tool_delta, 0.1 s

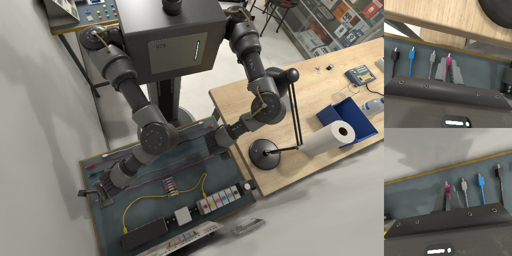R -309 987 49, -40 90 -16, -38 0 93, 11. L 284 986 292, 39 91 16, 38 0 -93, 11. Base. Camera 1020, 10 92 39, 99 -11 0

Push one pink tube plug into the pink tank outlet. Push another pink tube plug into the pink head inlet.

R515494473500500500489 L513505472500500500489 B500500500
